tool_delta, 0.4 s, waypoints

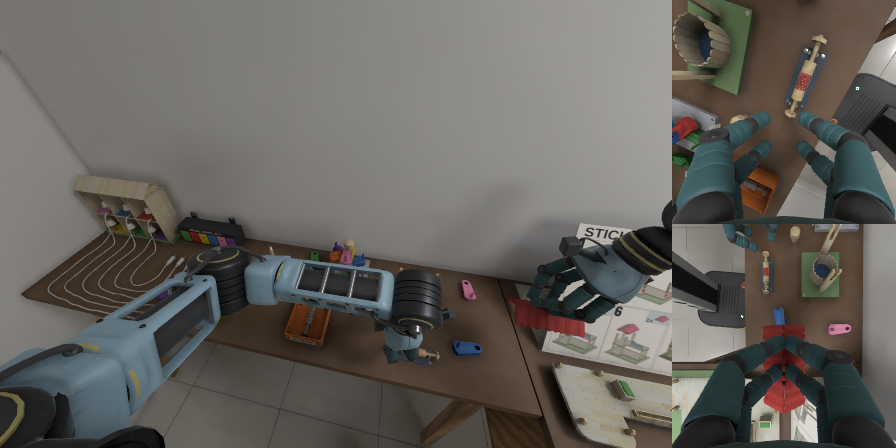R 372 396 248, -35 93 7, 21 0 98, 0, tips 19 -6 130, 19 7 130, -19 8 131, -19 -9 131. L 119 524 247, 3 97 23, 11 23 -97, 27, tips 19 22 131, 19 -22 131, -19 -22 131, -19 22 131. Base. Camera 603, 0 65 76, 100 0 0

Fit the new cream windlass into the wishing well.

R500500500t500501500i500496498m500495498r500505498 L547527496503503537501t500500500i500500500m500500500r500500500 B500500500
